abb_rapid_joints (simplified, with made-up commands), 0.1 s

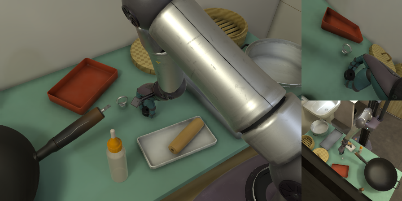R joints -15 66 -23 104 151 30 -138, 566 -20 870, 0 0 -100, 100 1 0, 35, tips 15 18 125, 24 67 126, 6 68 126, -10 43 56, -22 42 51. Torso joints 840. Base. Camera 13 307 1620, 57 -36 -74, -52 -85 1
MoveAbsJ [-14.7,65.9,-23.2,104.1,150.7,29.7,-137.9], v10, fine, tool0;
g_MoveTo 34.8;
Set_thumb [15.4,17.9,124.7];
Set_index [24.2,67.5,125.5];
Set_middle [6.3,68.0,125.8];
Set_ring [-10.0,43.1,55.6];
Set_little [-21.7,41.7,51.1];
Set_torso [839.6];
Set_base [0.0,0.0,0.0];

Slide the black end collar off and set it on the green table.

MoveAbsJ [-14.5,65.7,-23.1,104.1,150.2,29.7,-137.8], v10, fine, tool0;
g_MoveTo 60.6;
Set_thumb [15.4,3.4,124.7];
Set_index [24.2,86.5,125.5];
Set_middle [6.3,88.5,125.3];
Set_ring [-9.9,40.6,58.1];
Set_little [-21.7,40.7,53.1];
